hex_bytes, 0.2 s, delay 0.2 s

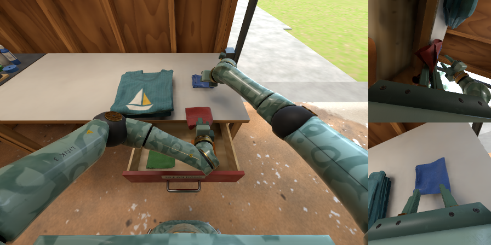R 124 410 619, -16 66 73, 99 13 9, 49. L 71 455 366, 2 25 97, -2 -97 26, 6. Base. Head 0 52. Camera 1296, 0 78 62, 100 0 0

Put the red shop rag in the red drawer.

8008008008008008008D88148B77729118037FCEF2800800800800800
